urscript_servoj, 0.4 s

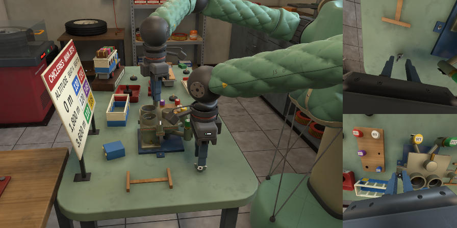R joints 106 8 -102 80 -73 83 52, 806 181 124, 0 0 -100, -31 95 0, 15. L joints -44 123 34 112 106 -68 40, 703 421 47, 0 1 -100, 1 -100 -1, 32. Torso joints 509. Base. Camera 854 1016 496, -10 -88 -46, -99 11 1
servoj([1.8545, 0.1354, -1.7720, 1.4009, -1.2706, 1.4572, 0.9042]) # right
rq_move(221) # right
servoj([-0.7740, 2.1417, 0.5943, 1.9511, 1.8468, -1.1898, 0.7039]) # left
rq_move(182) # left
set_torso([0.509])
set_base([0.000, 0.000, 0.0000])

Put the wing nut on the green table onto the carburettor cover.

servoj([1.8626, 0.1349, -1.7856, 1.4001, -1.2578, 1.4475, 1.0889]) # right
rq_move(255) # right
set_base([0.000, 0.000, 0.0004])
